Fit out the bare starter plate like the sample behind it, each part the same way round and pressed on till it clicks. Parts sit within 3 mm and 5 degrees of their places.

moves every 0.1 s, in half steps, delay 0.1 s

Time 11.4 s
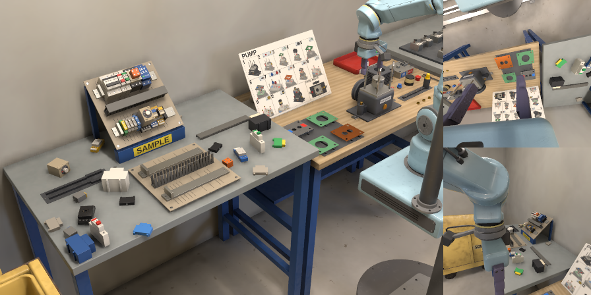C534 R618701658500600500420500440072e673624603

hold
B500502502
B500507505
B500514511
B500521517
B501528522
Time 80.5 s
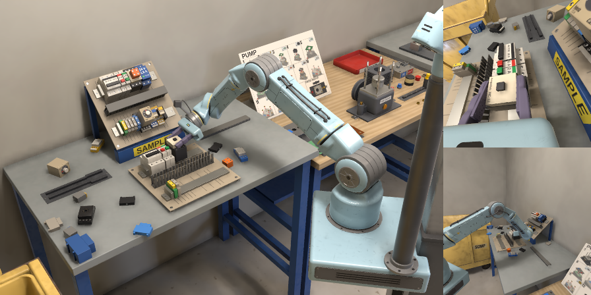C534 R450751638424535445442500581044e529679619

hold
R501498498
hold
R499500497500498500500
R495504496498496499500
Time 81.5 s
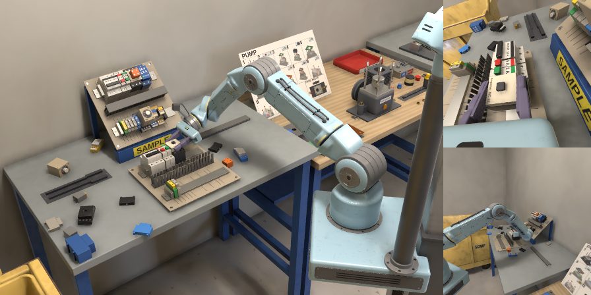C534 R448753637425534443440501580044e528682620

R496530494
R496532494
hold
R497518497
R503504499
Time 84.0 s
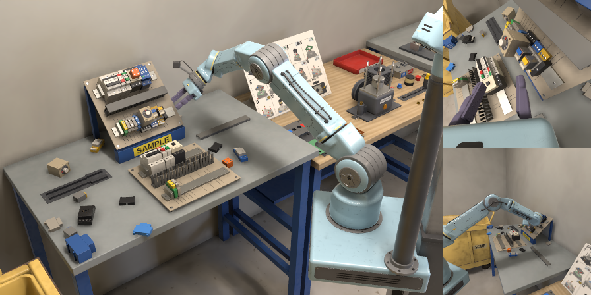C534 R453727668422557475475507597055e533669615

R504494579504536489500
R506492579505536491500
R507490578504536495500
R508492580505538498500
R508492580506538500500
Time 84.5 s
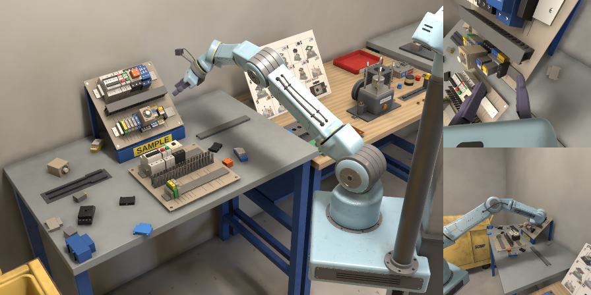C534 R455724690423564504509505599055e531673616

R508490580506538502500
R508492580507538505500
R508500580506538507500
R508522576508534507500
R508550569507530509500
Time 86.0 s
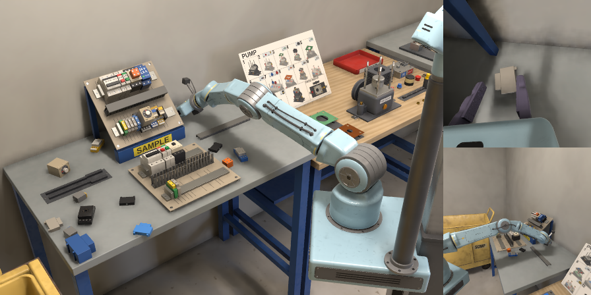C534 R452766718430556544553500585055e524708628

hold
hold
R495508502
R489518507
R486528508
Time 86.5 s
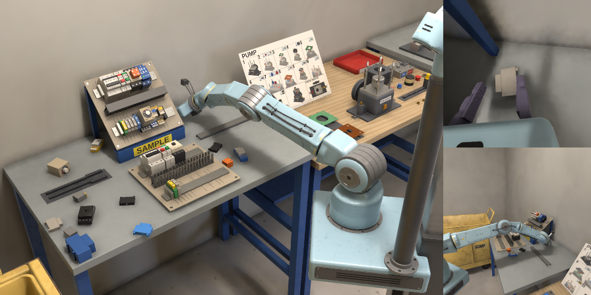C534 R451767718430556544553500585055e524710628

R486526508
R490514503
R496504499
hold
hold
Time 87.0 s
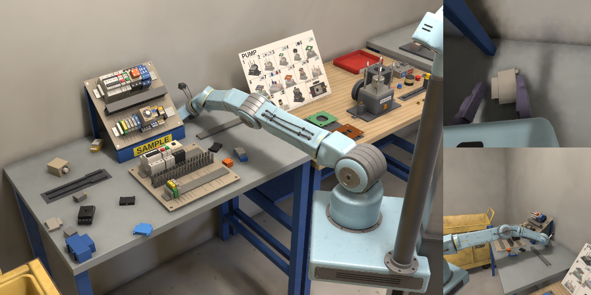C534 R449772719430556544553500585055e524718630

R500500500
R500500500500500500460
R500500500500500500460
R500500500500500500460
R500500500500500500460
R500500500500500500490
R500500500500500500490
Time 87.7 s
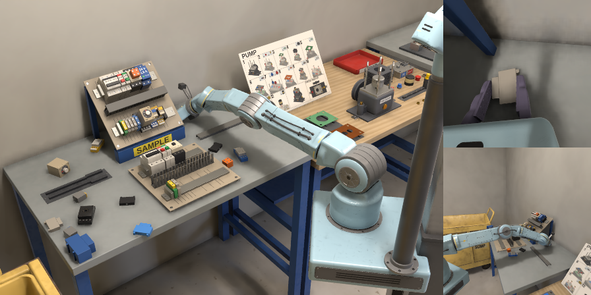C534 R449772719430556544553500585041e524718630

R500500500500500500490
hold
R507490494498498499500
R518474486499494497500
R534466472499488497500
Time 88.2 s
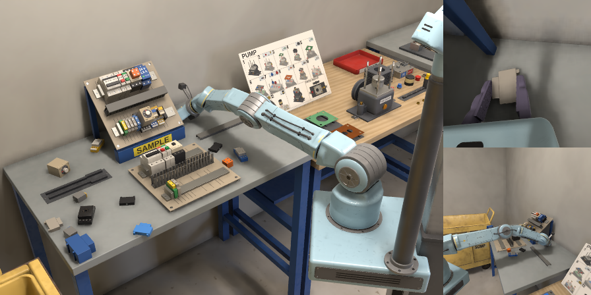C534 R449771719430557543552500585040e524717629

R552474460498480495500
R567482448496476494500
R578486442498472495500e528412489
R582488435497470497500
R585492434497468497500
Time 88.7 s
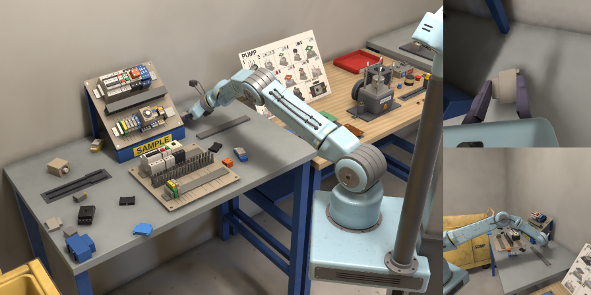C534 R464764708425560529536499593040e529693627

R587494434498466499500
R584498436497468501500
R583502437499470502500
R578508440499470504500
R574512445499472504500
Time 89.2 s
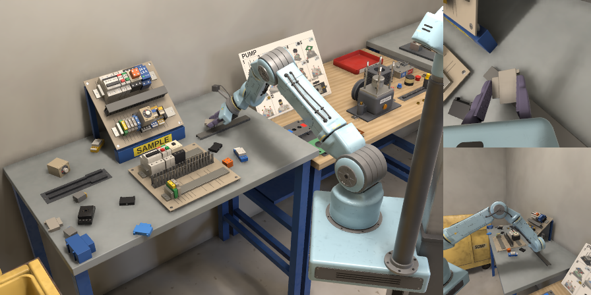C534 R487763690420560507508500600040e541677628

R567518453500476504500
R556522459500480504500
R533530476499488504500
R512532492
R501524498
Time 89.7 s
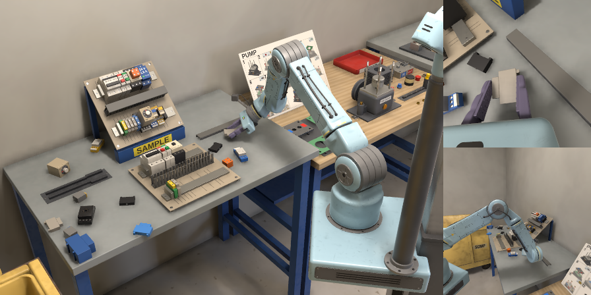C534 R503768679418556491489500599040e551675633

R501512503
R501506503
hold
hold
hold
R500500500500500500511
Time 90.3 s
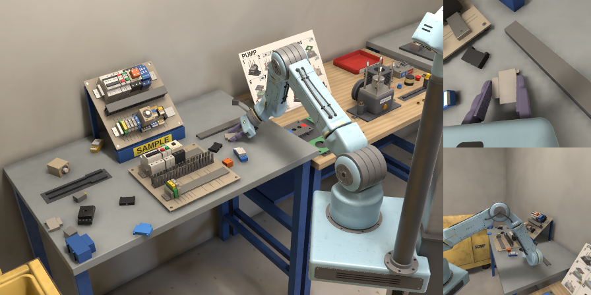C534 R503772679418556490488500599040e551677635

hold
hold
hold
R506490502501498498500
R513470505503498499500
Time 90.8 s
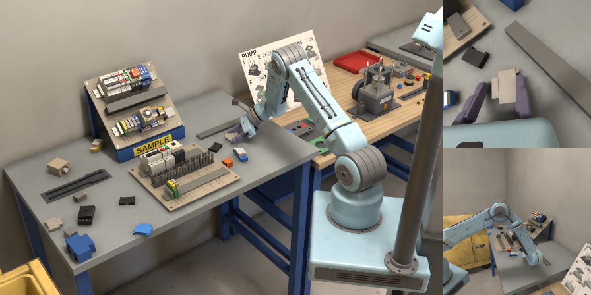C534 R503772679418556490488500599051e551677635

R514458508507498498500
R507464503510498495500
R501472498513496494500
R497472497518492492500
R496470499523490490500
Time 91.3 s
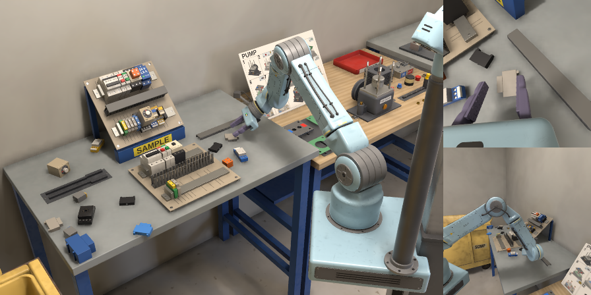C534 R505763680420559492486493599051e552670631

R495472496526488486500
R495474496530488483514
R495480496532486482500
R493488495530484483500
R495492496530484483500
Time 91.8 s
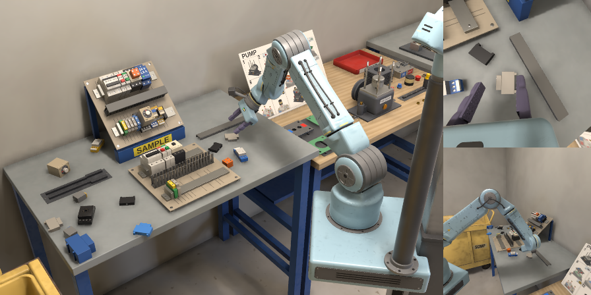C534 R504756679429570501472470591064e550662622

R495496496529486481500
R493498495529484481500
R495504496529484481500
R495504496527484480500
R495504496525482479500
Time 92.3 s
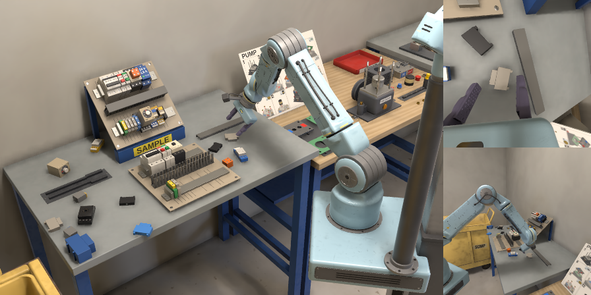C534 R502755678440579512453453575065e545657614

R495504496526482478500
R495504496526482478500
R493504495526480478500
R495506496524480477500
R497506497524482477500
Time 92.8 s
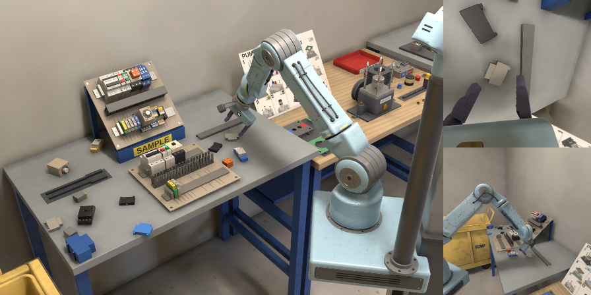C534 R501756677453586522431449552065e540656608

R495504496522482476500
R495506496523480474500
R495508496523480474500
R495510496520480475500
R495512496519480473500
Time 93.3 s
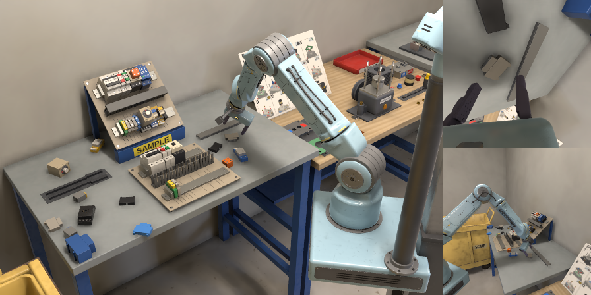C534 R500758676468588534413458527065e534657601

R495514496519482473500
R495516496517482472500
R497516497517480472500
R495518496517480472500
R495520496515482471500
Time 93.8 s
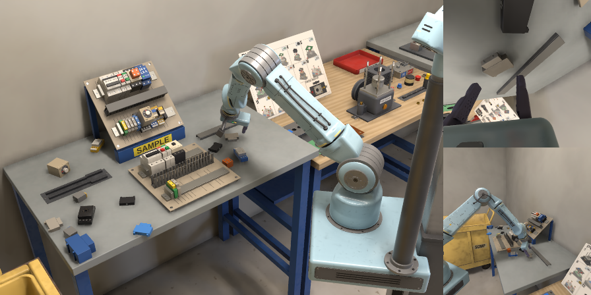C534 R498762675483588545402479504065e524662593

R495520496512484475500
R497516497510488480500
R500510500507492488500
R498506499
hold
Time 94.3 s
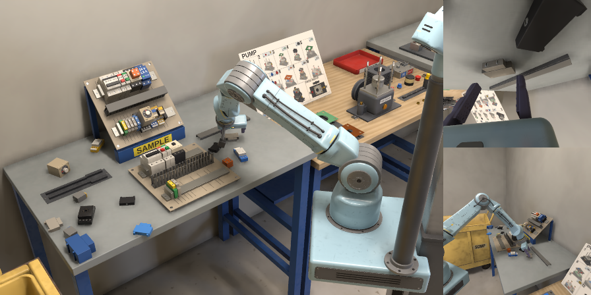C534 R497766674494585553401500489065e514670586

hold
hold
R501510503501500498500
R500520506
R498528510
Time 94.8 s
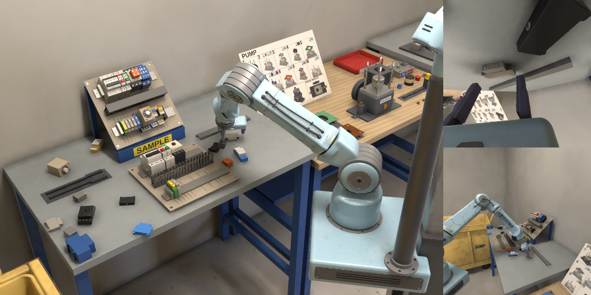C534 R497768674495585553401501489065e513671586

R501526509500502500500
R504516506
R504506501
R504500501500500500460
R502500501500500500460
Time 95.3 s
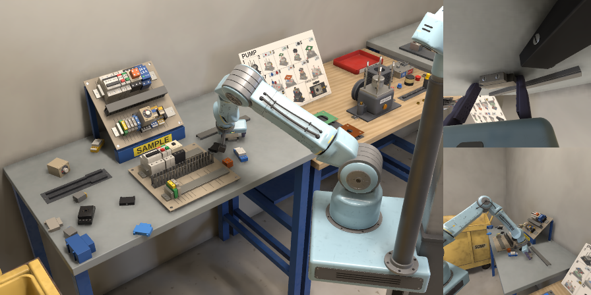C534 R498772676495585553401501490065e513674589

R502500501500500500460
R500500500500500500460
R500500500500500500490
R500500500500500500490
R501496498500500500490
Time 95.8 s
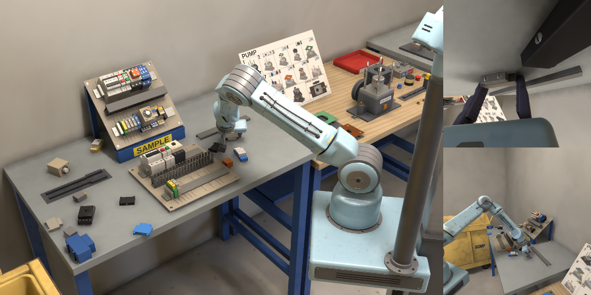C534 R498772676495585553401501490050e513674589

R498474495499500502500
R493446489496502505500
R488424476489506511500
R479416464483508517500
R475428454477512521500e524452464
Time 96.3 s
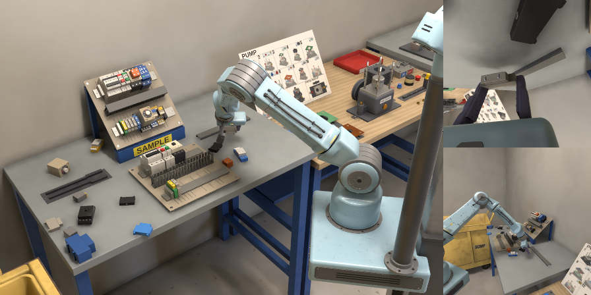C534 R496759672492587549400495493050e515668584

R472452449474514522500
R470474448474514522500
R473486447474514522500
R471494446473514522500
R469496446471514521500
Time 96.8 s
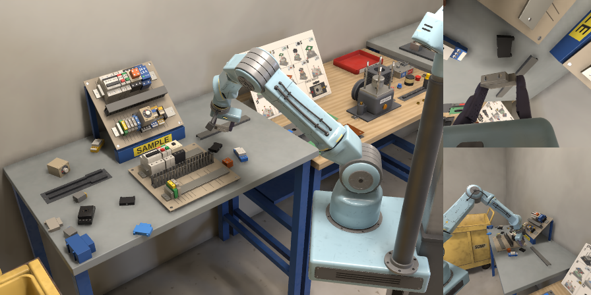C534 R489749658478593529404474510050e522657578

R471498446471514519500
R474498445471514519500
R472498444471514519500
R471496446470514517500
R471496446468514516500
